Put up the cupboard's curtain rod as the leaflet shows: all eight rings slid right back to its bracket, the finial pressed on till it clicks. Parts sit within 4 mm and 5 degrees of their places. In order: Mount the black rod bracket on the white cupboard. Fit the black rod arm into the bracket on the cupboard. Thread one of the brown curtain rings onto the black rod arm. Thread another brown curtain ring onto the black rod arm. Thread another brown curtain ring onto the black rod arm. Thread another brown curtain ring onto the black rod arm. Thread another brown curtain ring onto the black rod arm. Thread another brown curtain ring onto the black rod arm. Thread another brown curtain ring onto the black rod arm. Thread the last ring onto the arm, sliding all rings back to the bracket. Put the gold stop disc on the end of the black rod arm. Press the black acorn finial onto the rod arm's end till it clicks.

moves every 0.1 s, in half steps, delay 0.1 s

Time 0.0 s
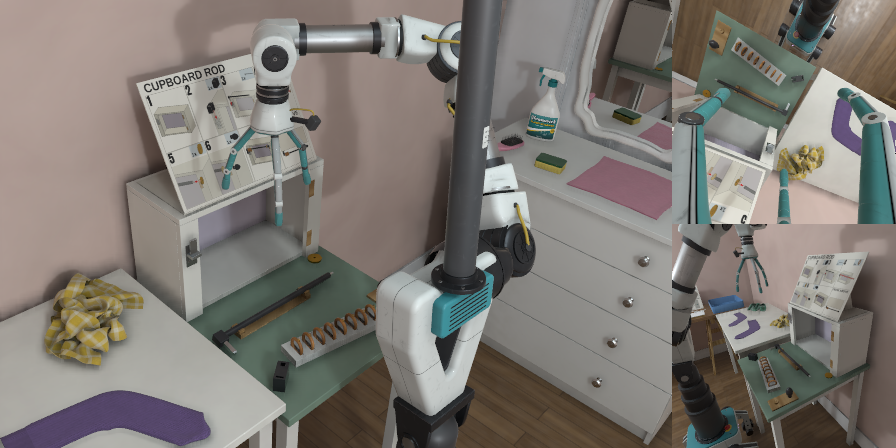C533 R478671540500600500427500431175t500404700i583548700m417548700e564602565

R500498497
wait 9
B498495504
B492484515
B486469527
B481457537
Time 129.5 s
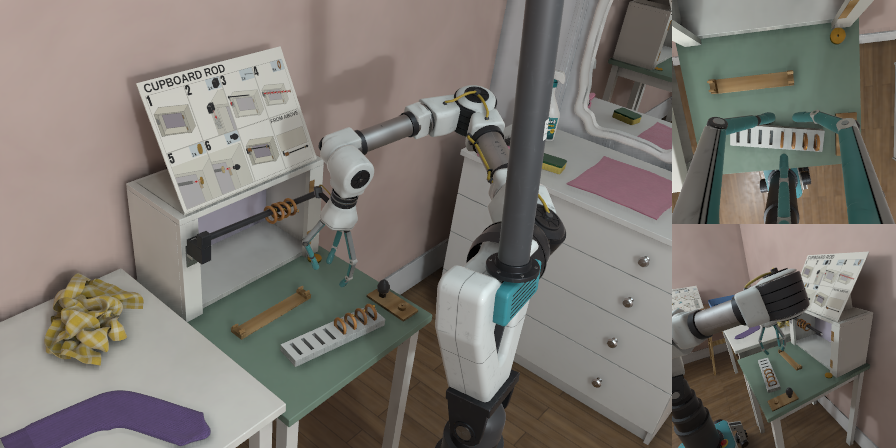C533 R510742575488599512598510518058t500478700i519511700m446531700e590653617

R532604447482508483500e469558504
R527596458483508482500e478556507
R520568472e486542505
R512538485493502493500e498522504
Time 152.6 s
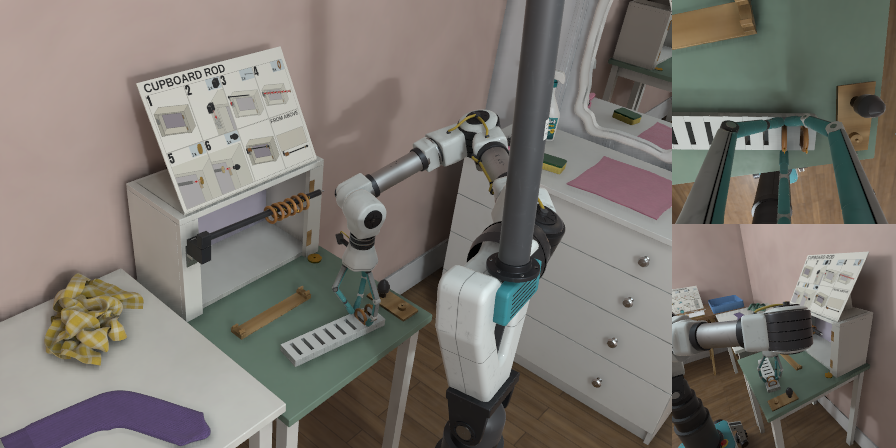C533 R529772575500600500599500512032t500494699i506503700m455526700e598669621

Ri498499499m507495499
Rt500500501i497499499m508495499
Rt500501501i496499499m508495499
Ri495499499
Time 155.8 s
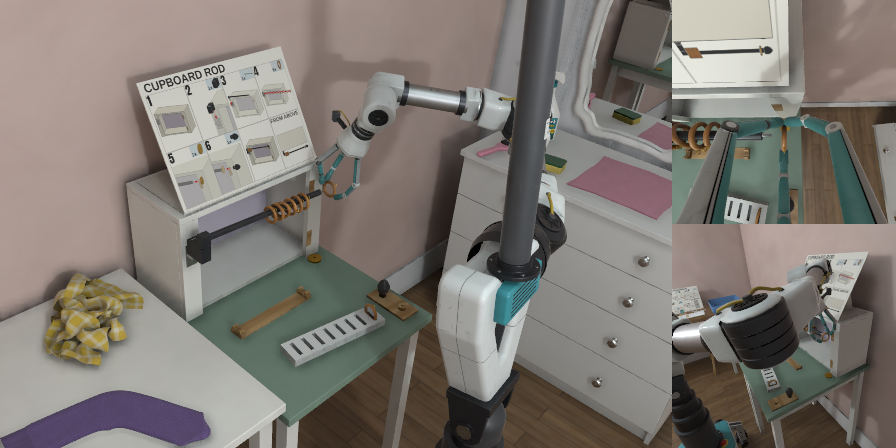C533 R507716638461587531590529532030t500493700i506503700m456525699e624658619

hold
hold
R494496487502502499500
R484494477503504498500e478486500
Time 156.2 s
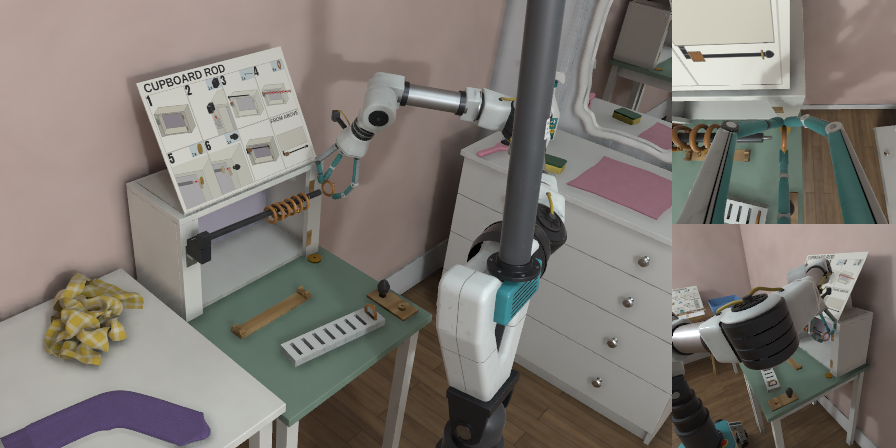C533 R506716638460586532590529532030t500493700i506503700m456525699e624658619

R474494465e464480500
R463494455e457478500
R454496446
R449496443499500498500
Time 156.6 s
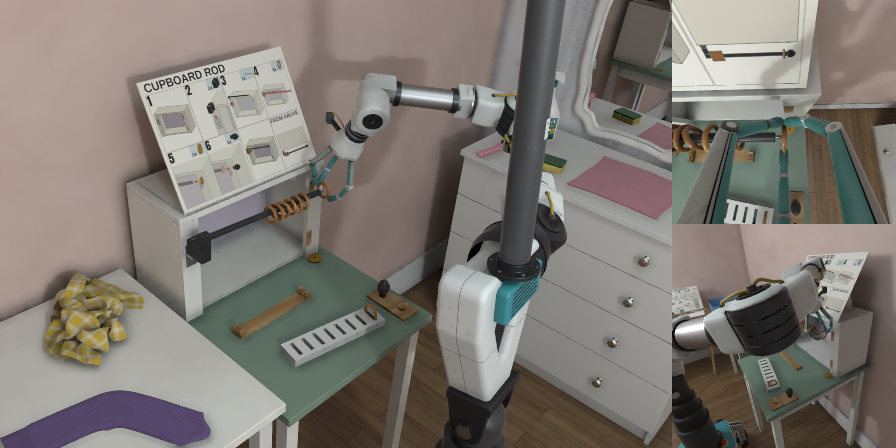C533 R502716633462586533591528531030t500493700i506503700m456525699e619655619

R452500446
R460502455
R475502471
hold
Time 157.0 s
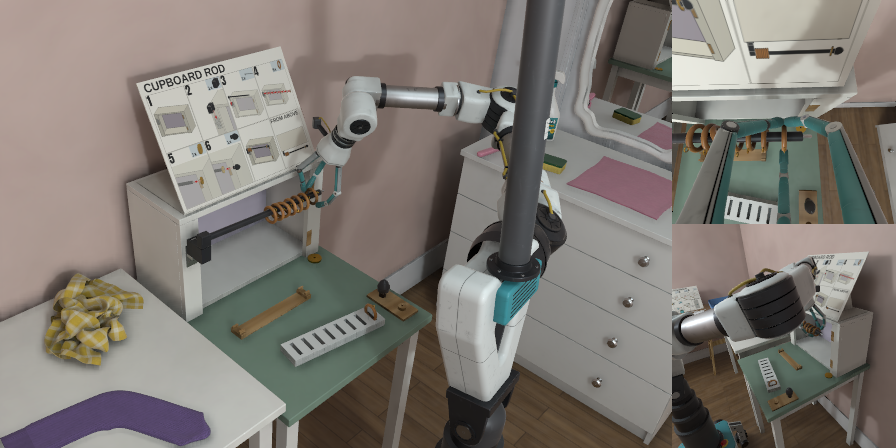C533 R495716626463587533591527531030t500493700i506503700m456525699e610652618

hold
R499498496
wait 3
Rt500501500i500499500m491505500
hold
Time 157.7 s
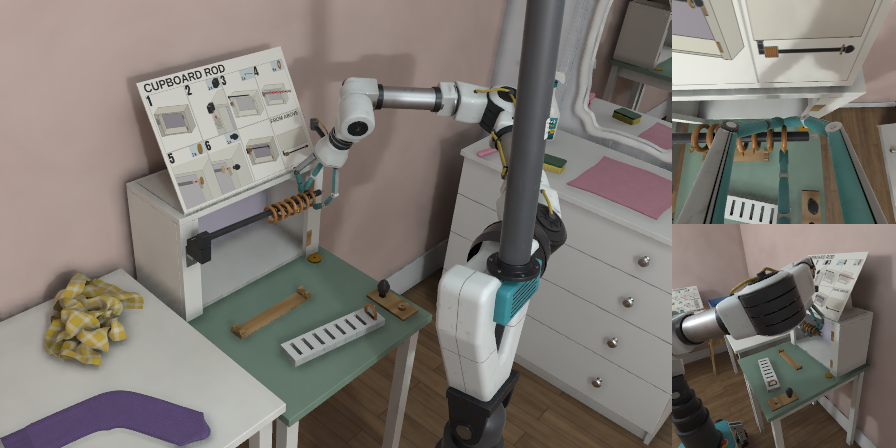C533 R494716625463587533591528531030t500493700i506503700m456525699e608652618

Rm491505500
Rm495503500
Rt500499500m499501500
Rm501500500
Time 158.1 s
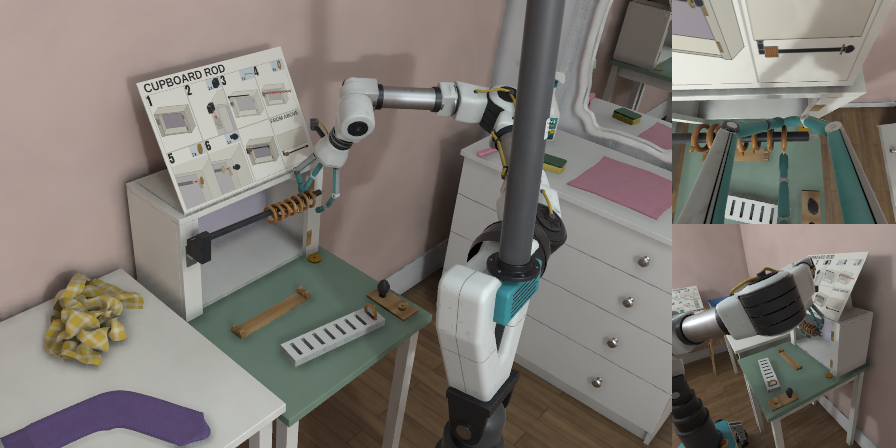C533 R494717625463587533591528531037t500494700i506503700m446531699e608652618

Ri500501500
Rt500501500
hold
Ri499500500
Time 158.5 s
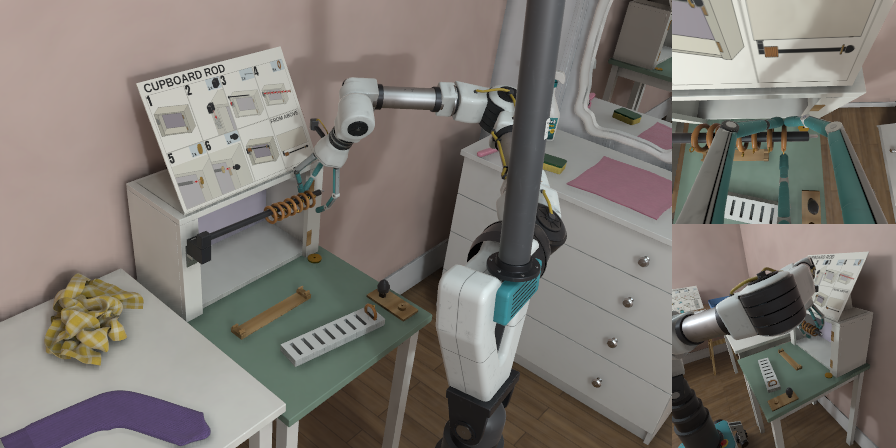C533 R494717625463587533591528531038t500493700i506504700m447531699e608652618

hold
hold
hold
R506478491499500498500
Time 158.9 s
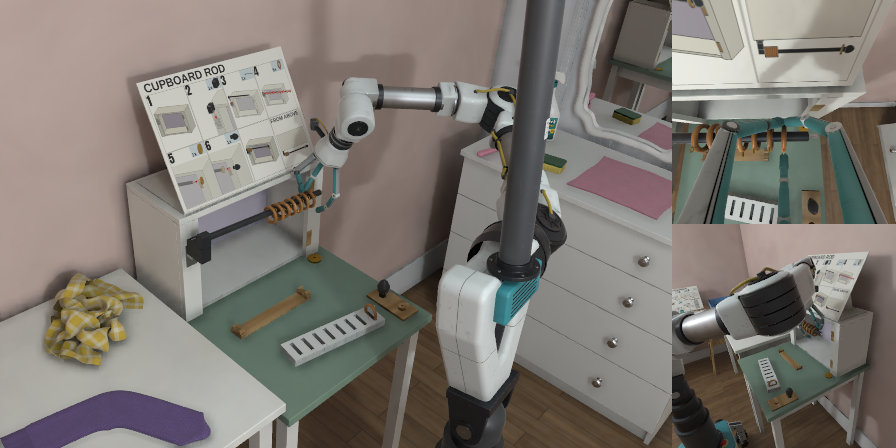C533 R494717625463587533591528531037t500494700i506504700m447531699e608652618

R513458484496500498500
R534442468493502493500
R553446450488504489500e523476492
R568474433486506486500
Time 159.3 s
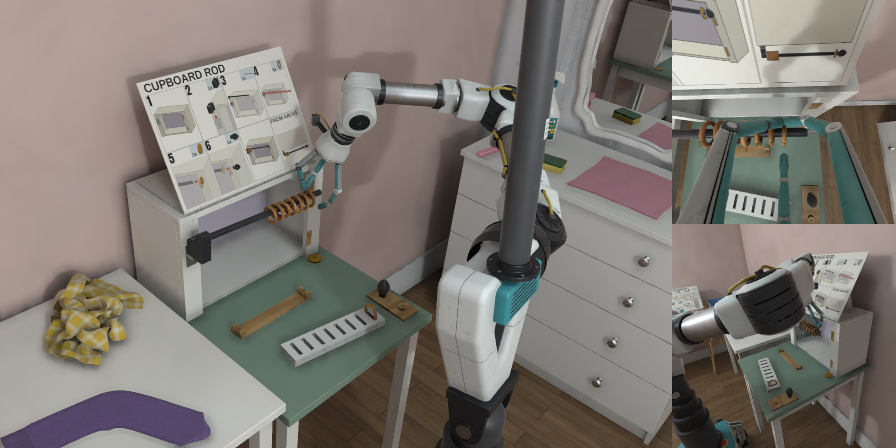C533 R496712623464588531591527530037t500494700i506504700m447531699e609651618

R576508423484506484500
R573548419483506482500
R568576423482506483500
R563594426482506483500
